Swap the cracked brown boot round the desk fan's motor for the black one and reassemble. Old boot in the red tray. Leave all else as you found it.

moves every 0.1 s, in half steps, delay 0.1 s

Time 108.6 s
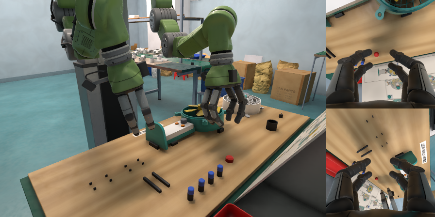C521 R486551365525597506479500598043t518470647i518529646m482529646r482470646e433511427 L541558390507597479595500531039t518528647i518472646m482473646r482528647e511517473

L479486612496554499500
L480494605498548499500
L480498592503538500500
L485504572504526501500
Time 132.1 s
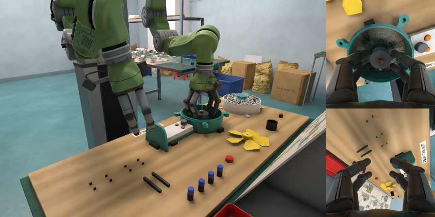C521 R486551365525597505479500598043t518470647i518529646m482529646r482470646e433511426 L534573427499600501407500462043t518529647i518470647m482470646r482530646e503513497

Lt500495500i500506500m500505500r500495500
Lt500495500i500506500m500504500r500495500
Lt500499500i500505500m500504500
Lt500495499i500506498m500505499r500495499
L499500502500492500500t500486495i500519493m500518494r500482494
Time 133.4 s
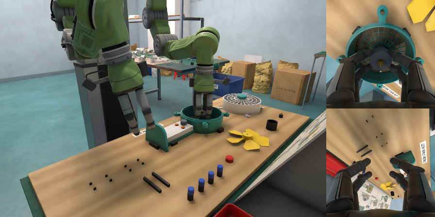C521 R486551365525597505479500598043t518470647i518529646m482529646r482470646e433511426 L534574427499600500518500402031t519523646i518477646m482476646r482524646e503519497

L499498502500384500500
L499498502500384500500
L499498502500384500500
L499496502500384500500
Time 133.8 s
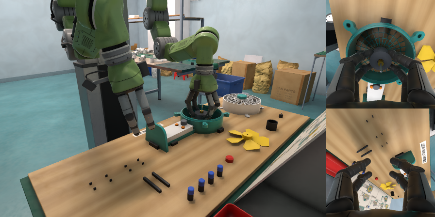C521 R486551365525597505479500598043t518470647i518529646m482529646r482470646e433511426 L534573427500600500587500452031t519523646i518477646m482476646r482524646e503522496

L499496502502384501500
L499498502502384501500
L499498502500384500500
L500498503500384500500
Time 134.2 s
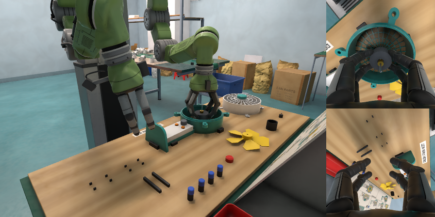C521 R486551365525597505479500598043t518470647i518529646m482529646r482470646e433511426 L534573427500600500593500537031t519523646i518477646m482476646r482524646e503524496

L500496503500384500500
L499496502500384500500
L500496500500384500500
L499498502499384502500t500483494i500525491m500524491r500477492
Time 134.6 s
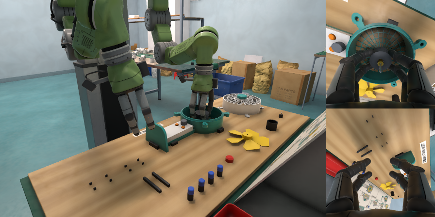C521 R486551365525597505479500598043t518470647i518529646m482529646r482470646e433511426 L534573427500600500530500596031t519523646i518477646m482476646r482524646e503527495

L499498502499384502500t500494498i500509498m500508498r500492498
L500498503502384501500t500501500i500499500m500499500r500501500
L500498503502384501500t500501500i500499500m500499500r500501500
L499498502500392500500t500501500i500499500m500499500r500501500
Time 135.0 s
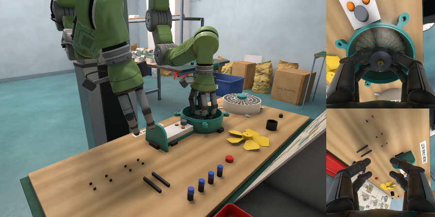C521 R486551365525597505479500598043t518470647i518529646m482529646r482470646e433511426 L534573427499600500444499583035t519525647i518475647m482474646r482525646e504529495

L499498502500434500500t500502500i500498500m500498500r500501500
L499498502500486500500t500505500i500494500m500495500r500505500
L500498503500546500500t499506500i500493500m500494500r500507500
L499500502500594500500i500495500
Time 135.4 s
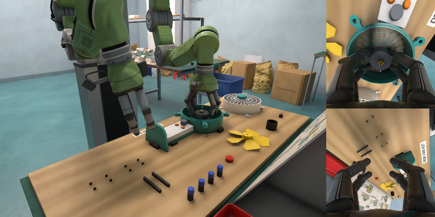C521 R486551365525597505479500598043t518470647i518529646m482529646r482470646e433511426 L534573427500600500420500560042t519529647i518471647m482471646r482529646e504529495

L499500502498612499500i500498500m500498500r500502500
L499500502498616499500
L500498503500616500500
L500500503500616500500
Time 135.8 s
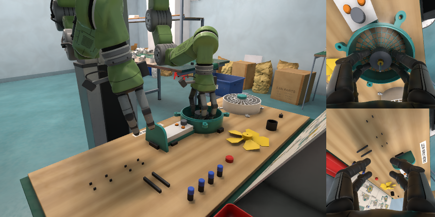C521 R486551365525597505479500598043t518470647i518529646m482529646r482470646e433511426 L534573427500600500504500600049t518532647i518468647m482468646r482532646e503527495

L499498502500616500500
L499498502500616500500
L499500502500616500500
L500500503500616500500
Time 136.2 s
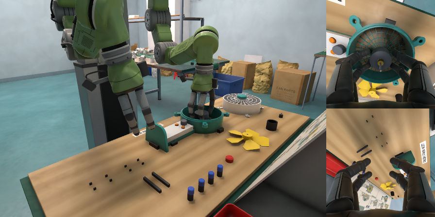C521 R486551365525597505479500598043t518470647i518529646m482529646r482470646e433511426 L534573426500600500573500569049t518532647i518468647m482468646r482532646e503525496

L499498502500616500500
L499498502500614500500
L499500502500616500500
L500500503497616500500
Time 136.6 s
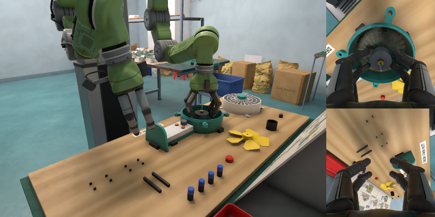C521 R486551365525597505479500598043t518470647i518529646m482529646r482470646e433511426 L534573427500600500599500487049t518532647i518468647m482468646r482532646e503523496

L500498503497616500500
L499498502500616500500
L499498502500616500500
L499500502498614499500
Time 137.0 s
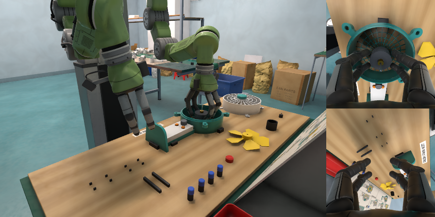C521 R486551365525597505479500598043t518470647i518529646m482529646r482470646e433511426 L534573427499600500552501415049t518532647i518468647m482468646r482532646e503520496

L500500503498616499500
L500498503498616499500
L499498502500616500500
L499498502500616500500t500497500i500503500m500502500r500498500
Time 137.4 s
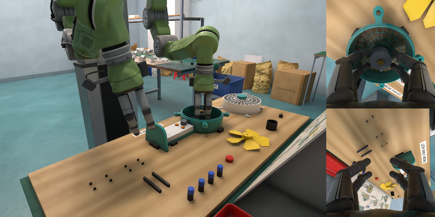C521 R486551365525597505479500598043t518470647i518529646m482529646r482470646e433511426 L534573427500600500467500405049t518532647i518468647m482468646r482532646e503518496

L500500503499616502500t500495500i500505500m500505500r500495500
L499498502499606502500t500495500i500505500
L499498502498566499500t500495500i500506500m500505500r500495500
L499500502498524499500t500495500i500506500m500505500r500496500
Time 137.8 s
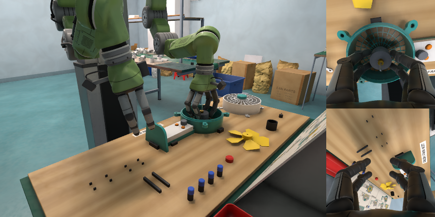C521 R486551365525597505479500598043t518470647i518529646m482529646r482470646e433511426 L534573427499600500409499458039t518528647i518472647m482472646r482528646e503515497

Lt500498500i500506500r500496500
Lt500501500i500501499m500499500r500499500
L500500503500490500500t500491497i500514496m500512497r500488497
L500500503500450500500t500482493i500526490m500524491r500476491
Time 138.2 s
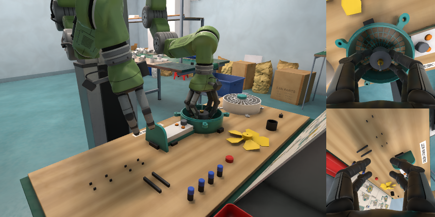C521 R486551365525597505479500598043t518470647i518529646m482529646r482470646e433511426 L534573427500600500408500462037t518526647i518474647m482473647r482526647e503516497

L500498500500408500500t500475490i500534485m500533486r500468486
L499498502500388500500m500530487
L499496502500384500500
L499496502500382500500
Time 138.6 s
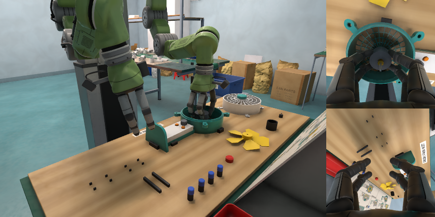C521 R486551365525597505479500598043t518470647i518529646m482529646r482470646e433511426 L534573427500600500453500412032t519523646i518476646m482477646r482524646e503518497

L500496500500384500500
L499498502500384500500
L500498503500384500500
L499496502502384501500
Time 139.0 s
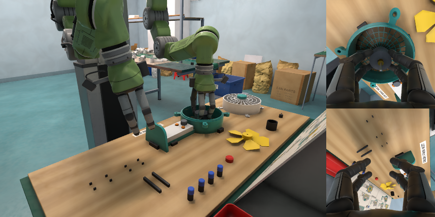C521 R486551365525597505479500598043t518470647i518529646m482529646r482470646e433511426 L534573427500600500539500408032t519523646i518476646m482477646r482524646e503521497

L499496502502384501500
L502496501500384500500
L500498503500384500500
L499498502500384500500
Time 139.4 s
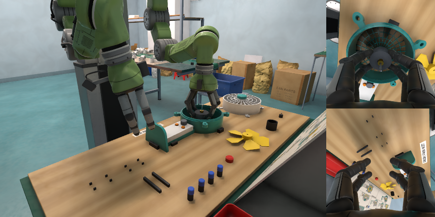C521 R486551365525597505479500598043t518470647i518529646m482529646r482470646e433511426 L534573427500600500596500472031t519523646i518476646m482477646r482524646e503524496

L499498502500384500500
L499496502500384500500
L499496502502384501500
L499498502500384500500
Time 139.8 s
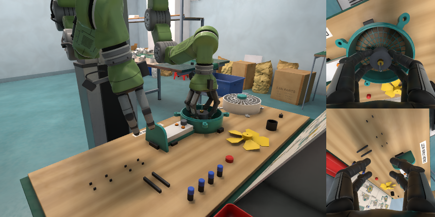C521 R486551365525597505479500598043t518470647i518529646m482529646r482470646e433511426 L534573427500600500582500557032t519523646i518476646m482477646r482524646e503526495

L499498502500384500500
L499498502499384502500
L499498502500384500500t499483494i500525490m500523491r500476491
L499496502500384500500t500494499i500509498m500508498r500492498
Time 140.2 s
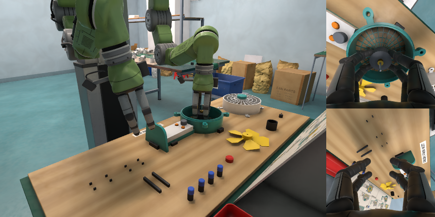C521 R486551365525597505479500598043t518470647i518529646m482529646r482470646e433511426 L534573427500600500507500600032t519523646i518476646m482477646r482524646e504528495

L499496502500386500500t500501500i500499500m500499500r500501500
L500498503500386500500t500501500i500499500m500499500r500501500
L499498502500392500500t500501500i500499500m500499500r500501500
L499498502500432500500t500501500i500498500m500498500r500501500
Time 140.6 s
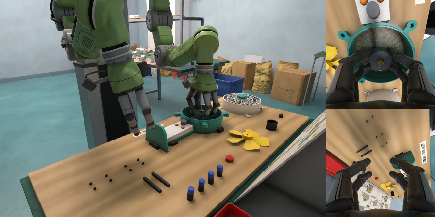C521 R486551365525597505479500598043t518470647i518529646m482529646r482470646e433511426 L534573427500600500429500570036t519526646i518474647m482474646r482526646e504530495

L499498502500484500500t500505500i500495500m500495500r500505500
L500500503500546500500t500506500i500494500m500494500r500506500
L500500503500594500500i500496500m500496500
L499498502499612502500
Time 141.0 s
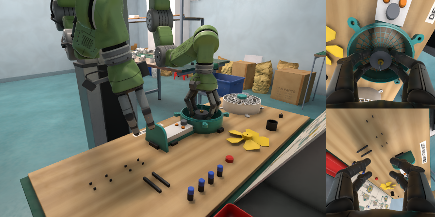C521 R486551365525597505479500598043t518470647i518529646m482529646r482470646e433511426 L534573427500600500433500574046t519531646i518469647m482469646r482531646e504529495

L499498502499614502500
L500500503498616499500
L502500501498616499500
L499500502500616500500
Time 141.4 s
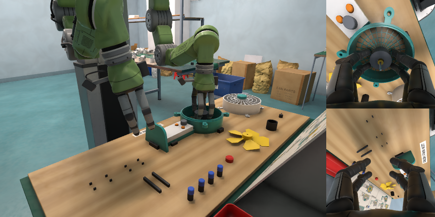C521 R486551365525597505479500598043t518470647i518529646m482529646r482470646e433511426 L534573427500600500525500597048t519532646i518468647m482469646r482532646e504528495

L499498502500616500500
L499498502500616500500
L499500502500616500500
L500500503498616499500
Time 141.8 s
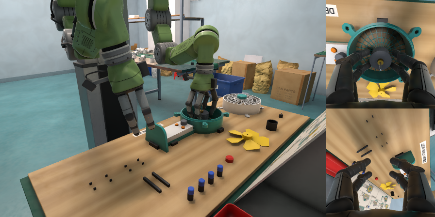C521 R486551365525597505479500598043t518470647i518529646m482529646r482470646e433511426 L534573427499600500586500552048t519532646i518468647m482469646r482532646e504526495

L499498502498618499500
L499498502500616500500
L499500502500616500500
L500500503498616499500
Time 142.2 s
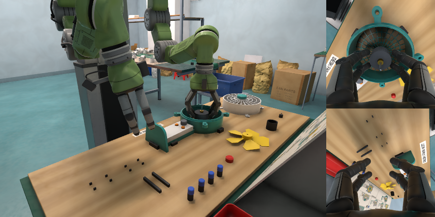C521 R486551365525597505479500598043t518470647i518529646m482529646r482470646e433511426 L534573427499600500594501466048t519532646i518468647m482469646r482532646e503524496

L500498503498616499500
L500498503500616500500
L499498502500616500500
L499500502500616500500
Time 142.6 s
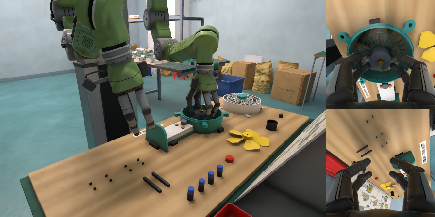C521 R486551365525597505479500598043t518470647i518529646m482529646r482470646e433511426 L534573427500600500532500405048t519532646i518468647m482469646r482532646e503521496

L499500502500614500500
L499498502499616502500
L499498502497616500500t499498500i500503500m500502500r500498500
L500500503498614499500t499495500i500505500m500504500r500496500
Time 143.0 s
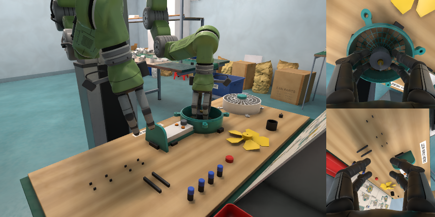C521 R486551365525597505479500598043t518470647i518529646m482529646r482470646e433511426 L534573426499600500447500415048t519532646i518468647m482469646r482532646e503518497

L500498503500608500500i500505500r500496500
L500498503500566500500t500495500i500505500m500504500r500496500
L499500502500522500500t500495500i500505500m500504500r500496500
L499500502500504500500t500501500i500505500m500504500r500496500
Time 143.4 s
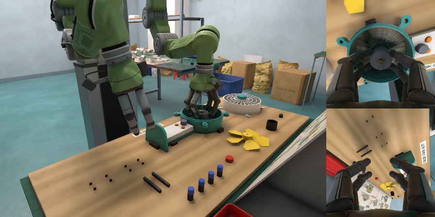C521 R486551365525597505479500598043t518470647i518529646m482529646r482470646e433511426 L534573427500600500407500462037t518527647i518474647m482473646r482528646e503517496

Li500501500m500499500r500499500
Lt500491498i500512496m500512497r500489497
L499500502500492500500t500483495i500522492m500521493r500479493
L499498502500450500500
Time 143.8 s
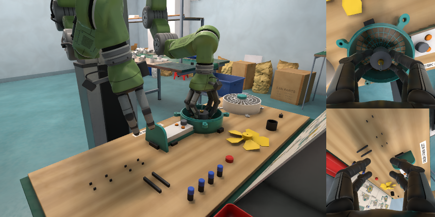C521 R486551365525597505479500598043t518470647i518529646m482529646r482470646e433511426 L534573427500600500408500461033t518525646i518476646m482475646r482526646e503517496

L499498502500406500500t500484495i500523492m500522493r500478493
L499498502500388500500t500484494i500525490m500524491r500477492
L499498502500384500500t500482493i500528488m500527489r500474490
L499498502500384500500t500480493i500531487m500529488r500471489
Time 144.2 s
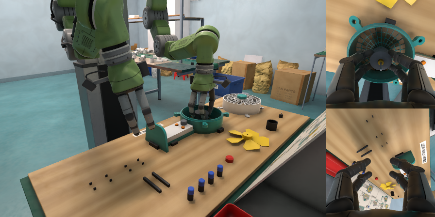C521 R486551365525597505479500598043t518470647i518529646m482529646r482470646e433511426 L534573427499600500474500404031t519524646i518477646m482476646r482525646e503519496

L499498502500384500500t499479492i500532486m500531487r500470488
L500498500500384500500m500530487
L500498500500384500500
L499496502501384498500
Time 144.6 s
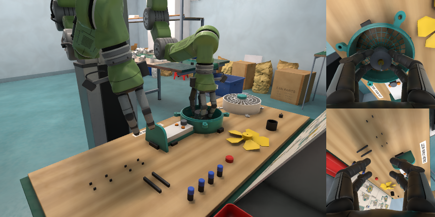C521 R486551365525597505479500598043t518470647i518529646m482529646r482470646e433511426 L534573427499600499549500413031t519524646i518477646m482476646r482524646e503522496

L499496502503384500500
L500498503502384501500
L502498501500382500500
L499498502500384500500
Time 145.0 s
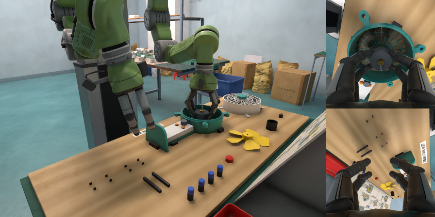C521 R486551365525597505479500598043t518470647i518529646m482529646r482470646e433511426 L534573427500600500599500483031t519524646i518477646m482476646r482524646e503525496

L499498502500384500500
L499496502500384500500
L499498502500386500500
L502498501500384500500
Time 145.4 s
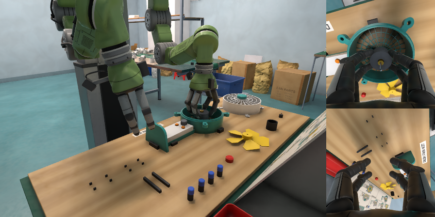C521 R486551365525597505479500598043t518470647i518529646m482529646r482470646e433511426 L534573427500600500575500566031t519524646i518477646m482476646r482524646e503527495

L500496503500384503500
L500498503499384502500
L500498503500384500500t499484494i501524491m501523491r501477492
L500496503502384501500t500494499i500508498m500508498r500492498
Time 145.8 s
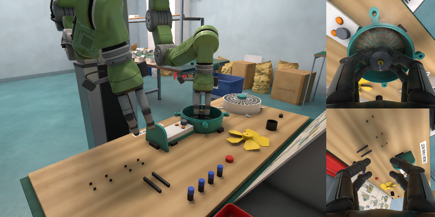C521 R486551365525597505479500598043t518470647i518529646m482529646r482470646e433511426 L534572427500600500497500600031t519524646i518477646m482476646r482524646e504529495

L499498502500384500500t500501500i500499500m500499500r500501500
L499498502500384500500t500501500m500499500r500501500
L500498503500392500500t500501500i500499500m500499500r500501500
L500498503500434500500t500502500i500499500m500499500r500501500
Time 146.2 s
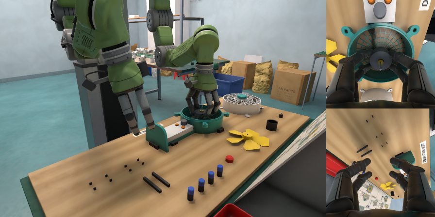C521 R486551365525597505479500598043t518470647i518529646m482529646r482470646e433511426 L534572427500600500422500563036t519526646i518475646m482474646r482527646e504530494

L499498502500484500500t500505500i500494500m500496500r500505500
L499498502500546500500t499506500i500493500m500494500r500506500
L500500503500594500500i500493500r500506500
L500500503499612502500t499501500i500497500r500502500
